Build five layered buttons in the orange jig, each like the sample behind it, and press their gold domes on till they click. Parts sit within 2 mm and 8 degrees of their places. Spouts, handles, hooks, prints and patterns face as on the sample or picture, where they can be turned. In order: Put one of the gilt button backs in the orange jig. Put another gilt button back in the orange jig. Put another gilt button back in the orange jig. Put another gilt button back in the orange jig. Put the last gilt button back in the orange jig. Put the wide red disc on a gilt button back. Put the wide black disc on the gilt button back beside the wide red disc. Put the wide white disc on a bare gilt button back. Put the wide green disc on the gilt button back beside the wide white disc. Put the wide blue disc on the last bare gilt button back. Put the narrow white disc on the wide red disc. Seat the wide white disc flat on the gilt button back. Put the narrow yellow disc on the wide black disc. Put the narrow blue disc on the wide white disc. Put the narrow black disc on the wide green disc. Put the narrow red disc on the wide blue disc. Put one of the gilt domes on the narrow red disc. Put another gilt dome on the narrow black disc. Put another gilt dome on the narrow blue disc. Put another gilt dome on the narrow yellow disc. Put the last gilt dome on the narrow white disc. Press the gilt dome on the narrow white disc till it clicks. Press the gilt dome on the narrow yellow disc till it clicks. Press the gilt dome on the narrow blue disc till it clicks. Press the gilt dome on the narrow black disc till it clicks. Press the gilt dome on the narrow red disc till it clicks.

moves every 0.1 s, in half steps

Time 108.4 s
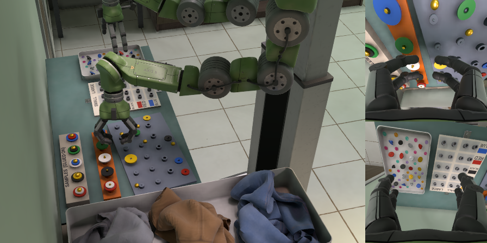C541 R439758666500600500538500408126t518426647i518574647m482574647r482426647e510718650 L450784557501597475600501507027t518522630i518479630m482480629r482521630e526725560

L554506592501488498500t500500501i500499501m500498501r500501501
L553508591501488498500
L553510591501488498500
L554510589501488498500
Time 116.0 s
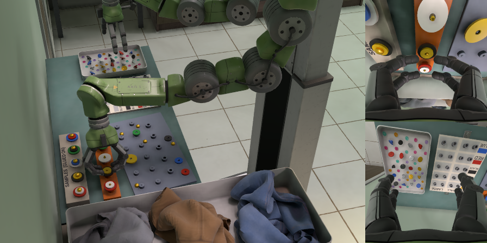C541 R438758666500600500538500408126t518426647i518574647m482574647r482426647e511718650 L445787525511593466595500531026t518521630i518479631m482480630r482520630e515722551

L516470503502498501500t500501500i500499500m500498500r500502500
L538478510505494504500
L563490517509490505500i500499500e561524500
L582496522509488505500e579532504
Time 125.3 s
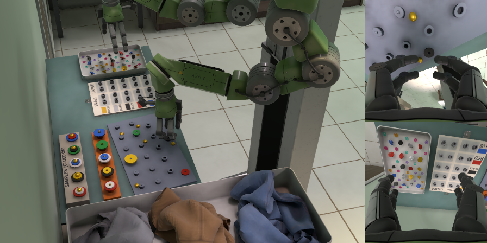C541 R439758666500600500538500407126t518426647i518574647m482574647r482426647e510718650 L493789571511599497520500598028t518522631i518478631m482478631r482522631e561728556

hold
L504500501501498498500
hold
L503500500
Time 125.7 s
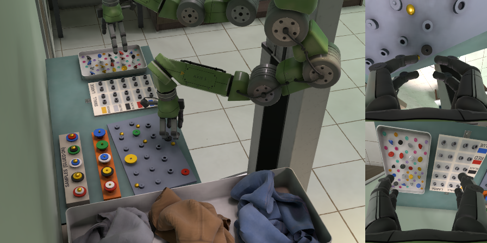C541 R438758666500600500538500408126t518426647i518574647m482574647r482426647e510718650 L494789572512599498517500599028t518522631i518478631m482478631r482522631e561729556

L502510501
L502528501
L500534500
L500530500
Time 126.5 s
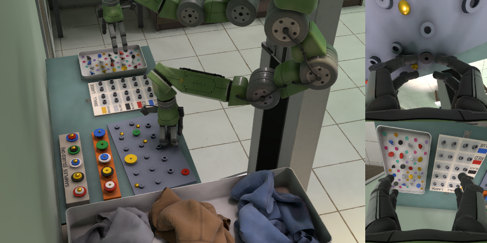C541 R438758666500600500538500408126t518426647i518574647m482574647r482426647e510718650 L494797572513599498517500598028t518522631i518478631m482478631r482522631e561732556

hold
Lt500499500m500501500r500499500
Lt500495500i500505500m500505500r500495500
hold
Lt500496500m500505500r500495500
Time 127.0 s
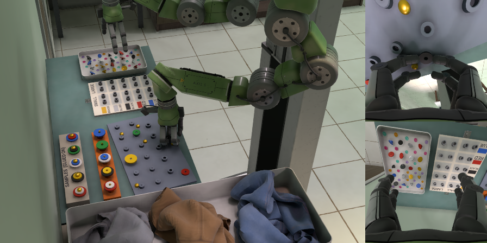C541 R439758666500600500538500408126t518426647i518574647m482574647r482426647e510718650 L494797572512599498517500598022t518518631i518480630m482482631r482518631e561732556

Lt500502500i500500501m500505500r500495500
Lt500501499i500502499m500502499r500498499
Lt500498498i500506497m500504497r500496497
L503496500t500496499i500507498m500504498r500496498
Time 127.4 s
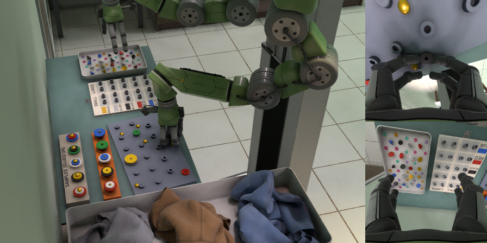C541 R439758666500600500538500408126t518426647i518574647m482574647r482426647e510718650 L494797572512599498517500598021t518519630i518481630m482486630r482514629e561732556

L501490498
L501482498t500496499m500503500r500497500
L500476500t500495498i500507498m500503499r500497499
L487470497t500494498i500508497m500504499r500496499
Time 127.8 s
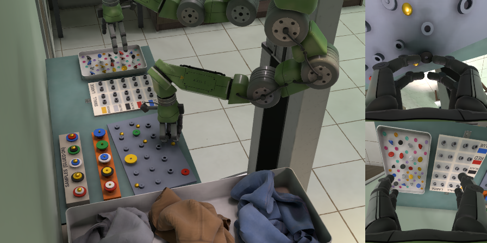C541 R438758666500600500538500408126t518426647i518574647m482574647r482426647e510718650 L494794572512599498517500598019t518518631i518483631m482490628r482510628e561731556

L469468491t500493497i500510496m500504498r500496498
L440468485t500492496i500511495m500504498r500496498
L418472480
L405476478
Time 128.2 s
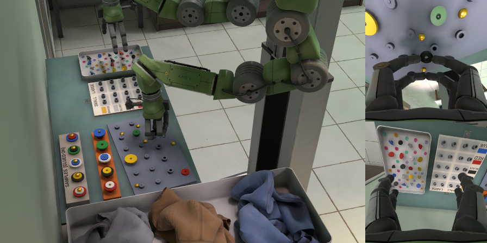C541 R439758666500600500538500408126t518426647i518574647m482574647r482426647e510718650 L482788569513599498517500598019t518517631i518483631m482493627r482507627e550728557

Re500498500 L402480475t500493496i500510495m500501500r500499500e408490503
L400486474i500510496m500500501r500500501
L400490474t500494497i500509496r500501501
L405494475i500508497m500499501
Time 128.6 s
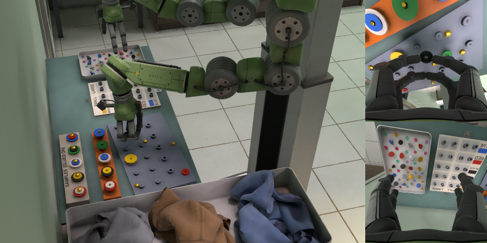C541 R438758666500600500538500408126t518426647i518574647m482574647r482426647e510718650 L459785564514599498517500598019t518517631i518482631m482493628r482508628e530724558

L415496478t500495498r500501501
L430498482i500507497m500498501r500502501
L449500487t500496498
L471502492i500506497m500498501r500502501
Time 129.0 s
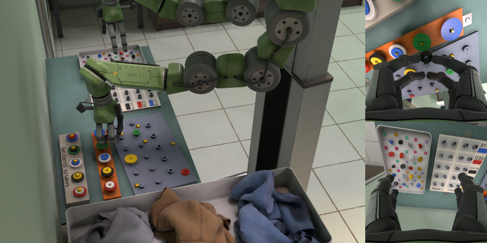C541 R438758666500600500538500408126t518426647i518574647m482574647r482426647e511718650 L445785560513599498517500598019t518517631i518482632m482491629r482509629e515719557

hold
hold
L503498500500500503500
L503498500i500507497
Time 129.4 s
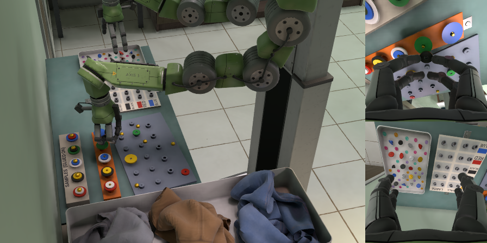C541 R439758666500600500538500408126t518426647i518574647m482574647r482426647e511718650 L444785560512599498517500598019t518517631i518482632m482490629r482510629e514718557

L497502497r500499500
L487508494m500501500
L482510493m500501499r500499499
L487508494
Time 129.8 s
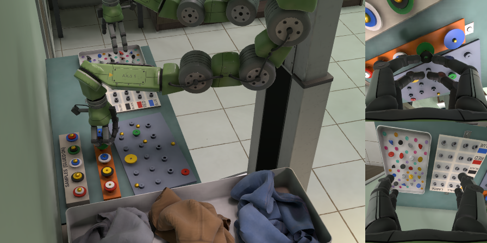C541 R438758666500600500538500408126t518426647i518574647m482574647r482426647e510718650 L441787559512599498517500598019t518517631i518482632m482491629r482509629e511718557

L495510496
L501512498
L503512500i500508496
L503510500
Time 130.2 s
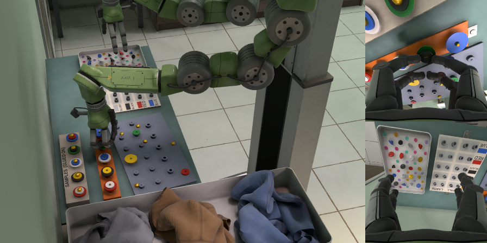C541 R439758666500600500538500408126t518426647i518574647m482574647r482426647e511718650 L441789559512599498517500598019t518517631i518482632m482491628r482509628e510718556

L503510500t500498499i500504498
L501506498t500501500i500500501
Li500499500m500499500r500501500
Lt500502500i500498500m500498500r500502500
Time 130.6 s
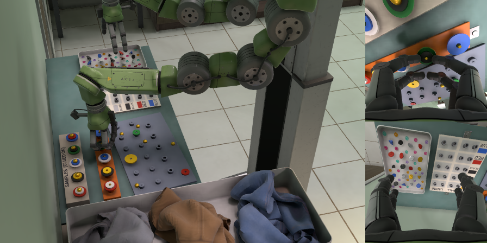C541 R438758666500600500538500408126t518426647i518574647m482574647r482426647e511718650 L440791559512599498517500598020t518518631i518482632m482491628r482509628e510719556

Lt500505499i500494499m500491501r500509501
Lt500503499i500496499m500490501r500510501
Li500499499m500492501r500508501
Lt500499500m500496501r500504501
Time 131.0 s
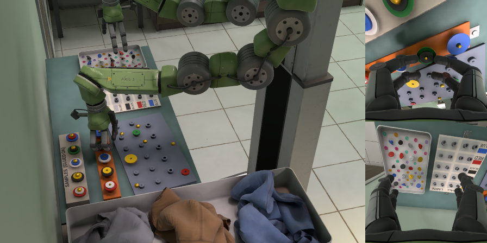C541 R438758666500600500538500408126t518426647i518574647m482574647r482426647e511718650 L441791559512599498517500598027t518521631i518479631m482481630r482519630e510719556

L503494500m500498501r500502501
L503488500
L503478500
L504470498r500501500
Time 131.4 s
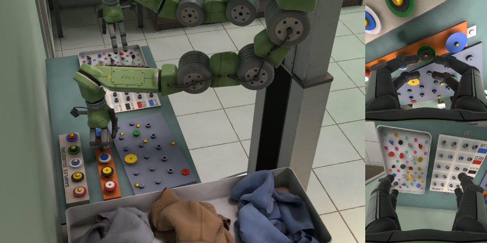C541 R438758666500600500538500408126t518426647i518574647m482574647r482426647e511718650 L441789559512599498517500598026t518521631i518479631m482480630r482520630e510718556

L519470492502508501500t500501500i500499500m500498500r500502500
L539480483503520503500e542522493
L564490472503528503500e567538487
L584496462503532503500t500501500e584544485
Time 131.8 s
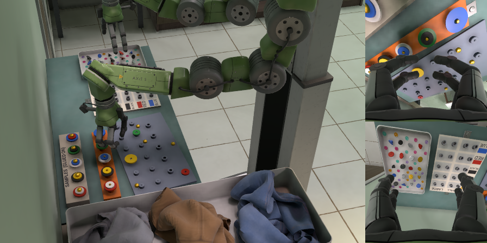C541 R438758666500600500538500408126t518426647i518574647m482574647r482426647e511718650 L449784555509600498532499595027t518521631i518478631m482478630r482522630e519722555

L593500457503532503500
L596504457503532503500
L596508457503532503500
L595510458503532503500
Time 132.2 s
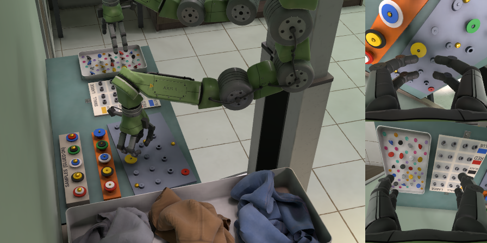C541 R439758666500600500538500408126t518426647i518574647m482574647r482426647e510718650 L469785546506600499553498585028t518522631i518478631m482478630r482522630e539730552

L593510457503532503500
L595510456502532501500
L596512457502532501500
L595514458500532503500
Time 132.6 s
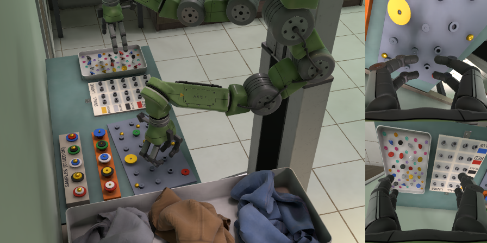C541 R439758666500600500538500408126t518426647i518574647m482574647r482426647e510718650 L485787539503600500569498573028t518522631i518478631m482478630r482522630e559734552

Re500498500 L589514459500532503500e581524514
L584512462500532503500
L568510470500528503500
L550508479500522503500
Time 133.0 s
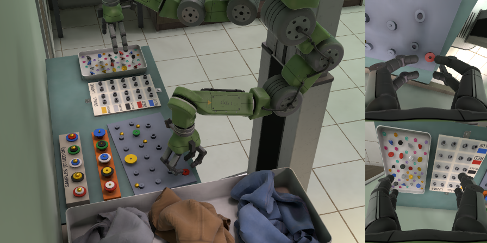C541 R439758666500600500538500407126t518426647i518574647m482574647r482426647e510717650 L502789531500600500583500556028t518522631i518478631m482478630r482522630e574738555

L530506485500516500500
hold
hold
L502500501
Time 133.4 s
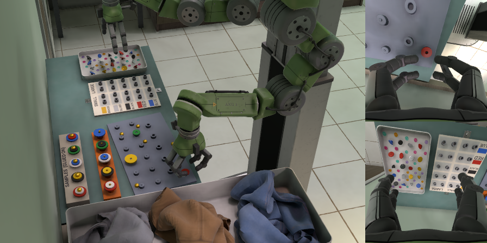C541 R438758666500600500538500408126t518426647i518574647m482574647r482426647e510717650 L505790530500600500587500550028t518522631i518478631m482478630r482522630e577739556

hold
L502510501
L502526501
L502534501
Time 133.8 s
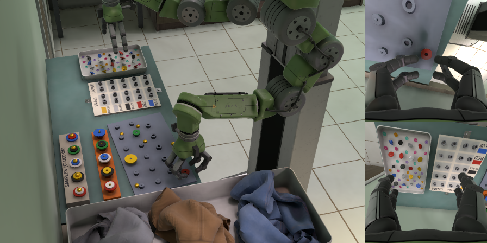C541 R439758666500600500538500408126t518426647i518574647m482574647r482426647e510717650 L505793530500600500587500550028t518522631i518478631m482478630r482522630e577739556

L503530500
L503522500
L501514498
L500508500
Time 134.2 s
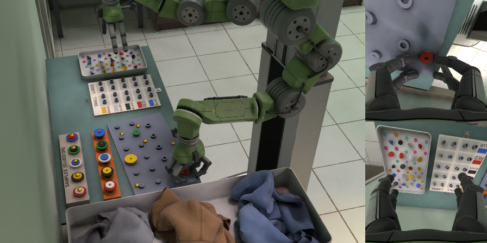C541 R439758666500600500538500408126t518426647i518574647m482574647r482426647e510717650 L505798530500600500587500550028t518522631i518478631m482478630r482522630e577741557

hold
hold
Lt500496500i500503500m500503500r500497500
Lt500495500i500505500m500505500r500495500
Lt500495500
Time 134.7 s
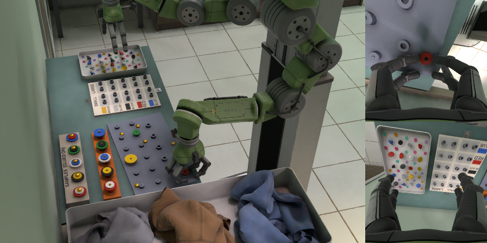C541 R439758666500600500538500408126t518426647i518574647m482574647r482426647e510717650 L505798530500600500587500550022t518519631i518481631m482481630r482519630e577741557

L503500500t500497500i500505500m500505500r500495500
Lt500502500i500500499m500505500r500495500
Lt500500499i500503498m500502499r500498499
Lt500498498i500506497m500503498r500497498
hold
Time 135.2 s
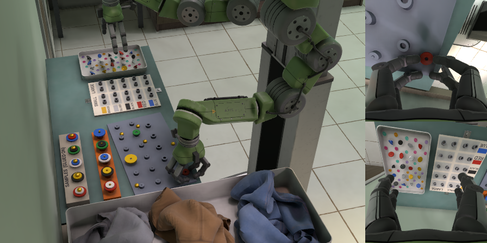C541 R439758666500600500538500408126t518426647i518574647m482574647r482426647e510717650 L505798530500600500587500550021t518519630i518482630m482486629r482514629e577741557

L502498501t500496499i500506499m500503499r500497499
L502494501
L503488500
L503480500t500494498i500508497m500503499r500497499
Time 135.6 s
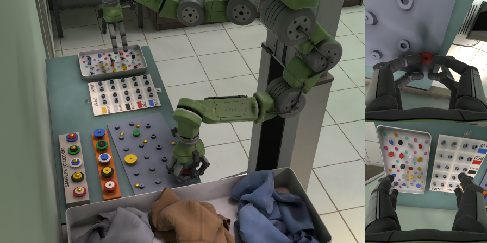C541 R439758666500600500538500408126t518426647i518574647m482574647r482426647e510717650 L505797530500600500587500550019t518518631i518483631m482489628r482511628e577741557

L497472503i500509496m500504499r500496499
L476470514t500493497i500511495m500504498
L455472528m500503499r500497499
L429474540
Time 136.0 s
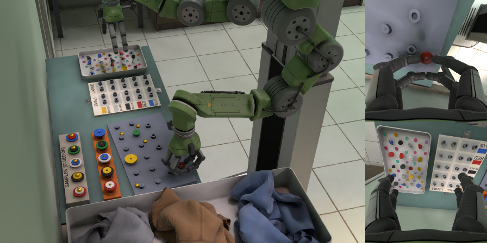C541 R439758666500600500538500408126t518426647i518574647m482574647r482426647e510717650 L501791533500600500587500550019t518518631i518483631m482493627r482507627e574739555

L414476549
L406480553i500510495
L405484554t500494496i500509496m500499500r500501500e413492494
L404486556t500494497i500508497m500499501r500501501e410492500
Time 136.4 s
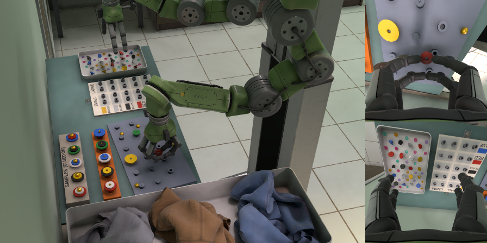C541 R438758666500600500538500408126t518426647i518574647m482574647r482426647e510718650 L484788542501600500587500550019t518518632i518483631m482493627r482507627e557736552

L405490557t500495497m500498501r500502501e411486505
Re500498500 L406492556i500508497e410484510
L405492554i500507497
L405494554
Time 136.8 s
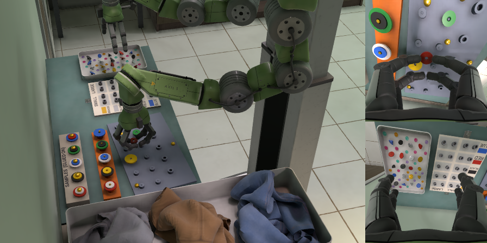C541 R438758666500600500538500408126t518426647i518574647m482574647r482426647e511718650 L462786555501600500587499550019t518518631i518483632m482491628r482509628e538733554

L406496553
L413498551i500508496
L424500544
L442500533
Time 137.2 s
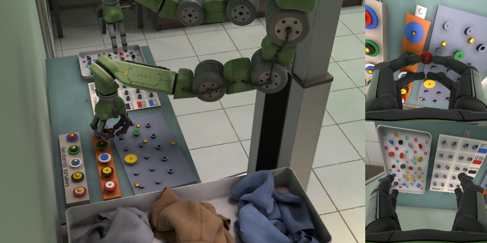C541 R438758666500600500538500408126t518426647i518574647m482574647r482426647e511718650 L443786566501600500587499550019t518518631i518483632m482491628r482509628e520726559

L461500520
L482500509
hold
hold
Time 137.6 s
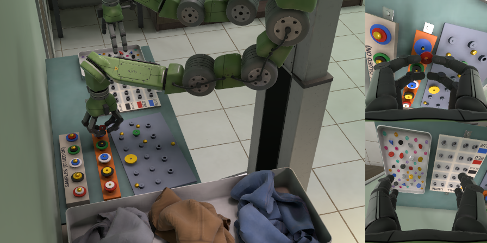C541 R438758666500600500538500408126t518426647i518574647m482574647r482426647e511718650 L438786569500600500587500550019t518518631i518483632m482491628r482509628e514723560

hold
hold
L492504504500500503500
L484510507
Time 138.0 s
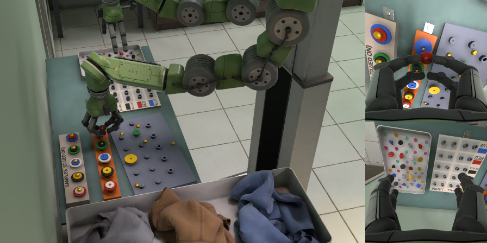C541 R438758666500600500538500408126t518426647i518574647m482574647r482426647e511718650 L437786569499600500587501550019t518518631i518483632m482491628r482509628e514723560

L485512509499500504500
L491510505
L497512503500500503500
L500510500
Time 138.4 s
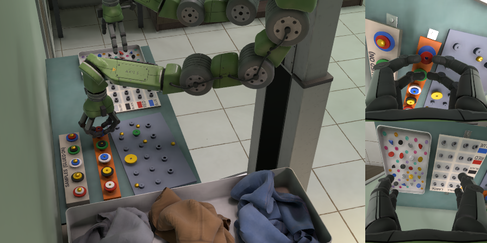C541 R438758666500600500538500408126t518426647i518574647m482574647r482426647e511718650 L434789571498600500587502550019t518518631i518483632m482491628r482509628e512723561

L504512498
L503512497t500496498i500507497
L501508498t500499499i500502499
L503504500t500501500i500499500
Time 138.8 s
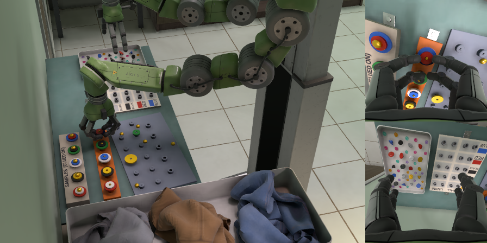C541 R438758666500600500538500408126t518426647i518574647m482574647r482426647e511718650 L434791571497600500587502550019t518518631i518483632m482491628r482509628e512724561

L503500500t500502500i500498500m500498500r500502500
Lt500502500i500497500m500497500r500503500
Lt500504500i500496500m500493501r500507501
Lt500502499i500497499m500491501r500509501
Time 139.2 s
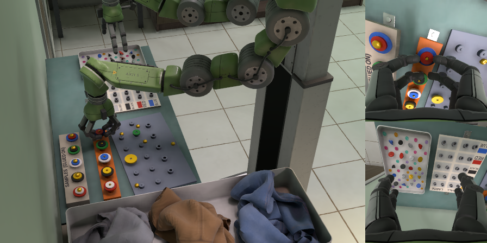C541 R438758666500600500538500408126t518426647i518574647m482574647r482426647e511718650 L434792571497600500587502550024t518520631i518480632m482488628r482512628e513724561

Li500499499m500493502r500507502
Lm500495501r500505501
L503496500t500499500
L503490500m500499501
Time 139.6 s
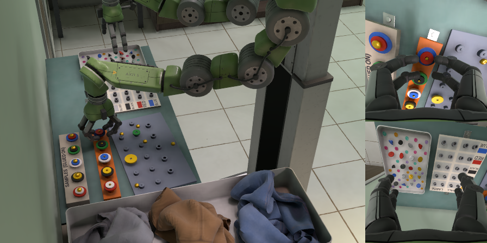C541 R438758666500600500538500408126t518426647i518574647m482574647r482426647e511718650 L434791571497600500587502550026t518521630i518479631m482480630r482520630e513724561

L503482500
L503472500
L509468502498496499500t500496500i500504499m500503500r500497500
L525474510493488492500t500498499m500503498r500498499
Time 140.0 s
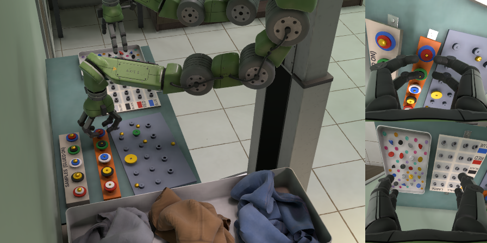C541 R438758666500600500538500408126t518426647i518574647m482574647r482426647e511718650 L435787571497600499586502551024t518520630i518480631m482481631r482520630e513723561

L546484519488482486500t500500501i500501500m500501500r500500501
L566492530487478482500t500501500i500501500m500501500r500499500
L579500535485476480500t500498499i500504498m500504499r500496499e521498525
L585506538484476482500t500498500i500501500m500501500r500498500
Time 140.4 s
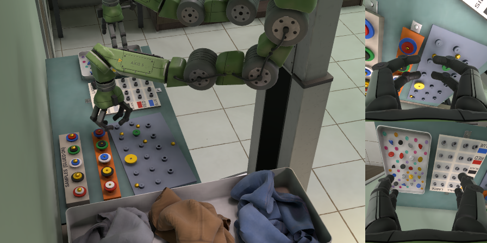C541 R438758666500600500538500408126t518426647i518574647m482574647r482426647e511718650 L447785576509599491578498563019t518518630i518483630m482483630r482518630e517721565

L584510536483476483500t500498499i500503499m500502499r500498499
L576512533483476483500t500500501i500499501m500499501r500501501
L566512530483478483500
L551508523486482486500
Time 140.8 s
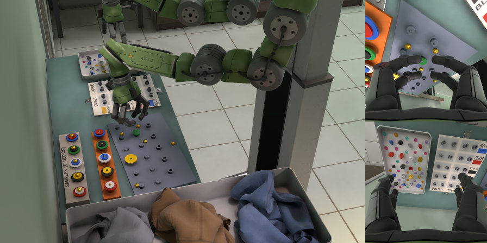C541 R439758666500600500538500408126t518426647i518574647m482574647r482426647e511718650 L462787583522596481566499575017t518517630i518484630m482484630r482517630e521720570

L534506515490488490500
L518502507494492495500
L507500501
hold
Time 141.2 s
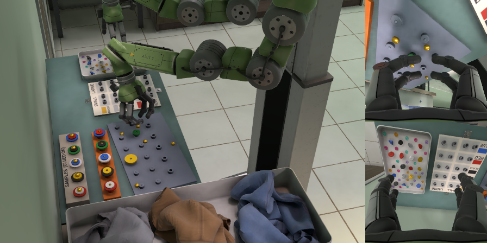C541 R438758666500600500538500408126t518426647i518574647m482574647r482426647e511718650 L467788585528593478561501579018t518517631i518483630m482483630r482517630e521718572

hold
L503516500
L503532500501500498500
L501536498
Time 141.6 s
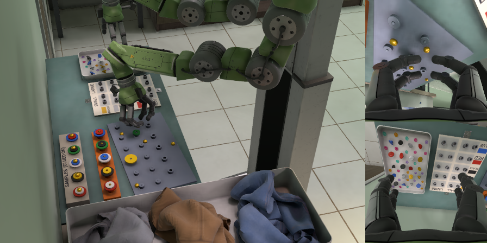C541 R439758666500600500538500408126t518426647i518574647m482574647r482426647e511718650 L467791585529593478561500579018t518517631i518483630m482483630r482517630e521720572

L500526500
L503518500
L503512500
hold
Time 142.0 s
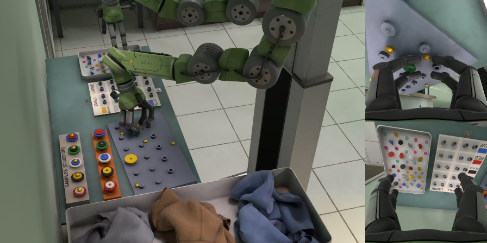C541 R438758666500600500538500408126t518426647i518574647m482574647r482426647e511718650 L467796585529593478561500579018t518517631i518483630m482483630r482517630e520721572

hold
hold
Lt500497500i500502500m500503500r500497500
Lt500495500i500505500m500505500r500495500
hold
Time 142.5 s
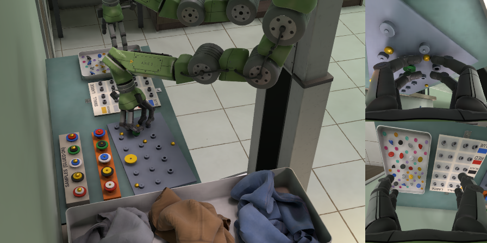C541 R438758666500600500538500408126t518426647i518574647m482574647r482426647e511718650 L467796585528593478561500579014t518514630i518485630m482486631r482515631e520721572

L504500498t500496500i500505500m500505500r500495500
Lt500497500i500505500m500505500r500495500
Lt500502500i500499500m500505500r500495500
Li500499500m500505500r500495500
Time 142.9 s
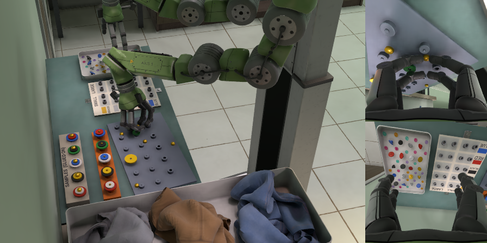C541 R438758666500600500538500408126t518426647i518574647m482574647r482426647e511718650 L467796585528593478561500579009t518513631i518487631m482492631r482509631e520721572

Lm500504500r500495500
Lt500497499i500504499m500502498r500498498
Lt500495499i500506498m500504497r500496497
Lt500496499r500497497
L501494498t500496499i500506498
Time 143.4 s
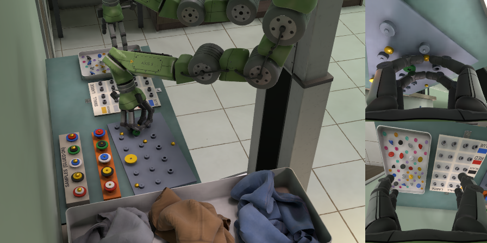C541 R439758666500600500538500408126t518426647i518574647m482574647r482426647e511718650 L467796585528593478561500579008t518512630i518488630m482494630r482506630e520722572

L501488498r500496498
L501478498t500496498i500507497e503496500
L501472498500502500500i500506497r500497498e503496500
L488468493502514501500t500497499i500505498m500502499r500498499
